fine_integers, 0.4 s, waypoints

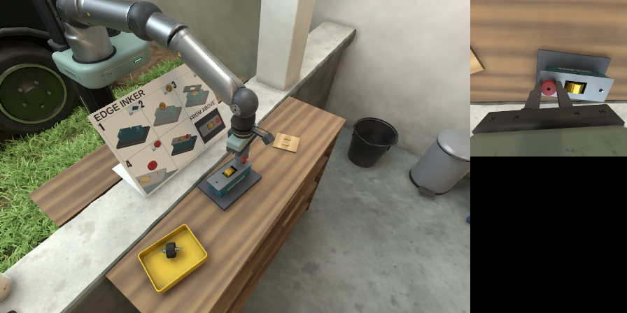R 760 3 81, 0 0 -100, 7 -100 0, 28. Base. Camera 1079 -460 732, -40 53 -75, 80 60 0
76027,327,8097,-31379,-1163,-39,2833,0,0,0

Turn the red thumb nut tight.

75966,410,8097,-28852,12440,-49,0,0,1,1
